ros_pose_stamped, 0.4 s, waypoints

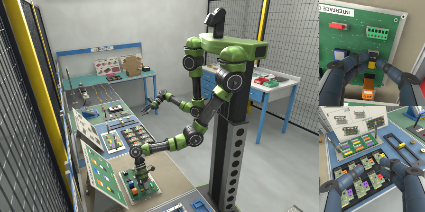R 439 -429 1073, 80 -18 -57, -23 -97 0, 30, tips 0 -24 145, 12 23 146, -12 23 146. L 591 214 905, 2 -1 -100, -22 97 -1, 14, tips 0 17 145, 12 -14 147, -12 -15 146. Base. Camera 701 1094 1866, -23 -87 -43, -96 28 -5
right_pose: {position: {x: 0.4392, y: -0.4287, z: 1.0730}, orientation: {x: 0.881, y: -0.101, z: 0.458, w: 0.052}}
right_gripper: {position: 0.0296}
right_thumb: {thumb_x: 0.0000, thumb_y: -0.0240, thumb_z: 0.1455}
right_index: {index_x: 0.0115, index_y: 0.0227, index_z: 0.1463}
right_middle: {middle_x: -0.0115, middle_y: 0.0227, middle_z: 0.1463}
left_pose: {position: {x: 0.5909, y: 0.2142, z: 0.9052}, orientation: {x: -0.112, y: 0.994, z: -0.004, w: 0.009}}
left_gripper: {position: 0.0139}
left_thumb: {thumb_x: 0.0000, thumb_y: 0.0166, thumb_z: 0.1455}
left_index: {index_x: 0.0115, index_y: -0.0137, index_z: 0.1466}
left_middle: {middle_x: -0.0115, middle_y: -0.0151, middle_z: 0.1464}
base: {forward: 0.0000, left: 0.0000, turn_left: 0.000}

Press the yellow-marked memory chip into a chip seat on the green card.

right_pose: {position: {x: 0.4392, y: -0.4287, z: 1.0730}, orientation: {x: 0.881, y: -0.101, z: 0.459, w: 0.051}}
right_gripper: {position: 0.0300}
right_thumb: {thumb_x: 0.0000, thumb_y: -0.0238, thumb_z: 0.1458}
right_index: {index_x: 0.0115, index_y: 0.0228, index_z: 0.1470}
right_middle: {middle_x: -0.0115, middle_y: 0.0228, middle_z: 0.1470}
left_pose: {position: {x: 0.5908, y: 0.2142, z: 0.9053}, orientation: {x: -0.112, y: 0.994, z: -0.004, w: 0.009}}
left_gripper: {position: 0.0188}
left_thumb: {thumb_x: 0.0000, thumb_y: 0.0186, thumb_z: 0.1455}
left_index: {index_x: 0.0115, index_y: -0.0178, index_z: 0.1467}
left_middle: {middle_x: -0.0115, middle_y: -0.0172, middle_z: 0.1464}
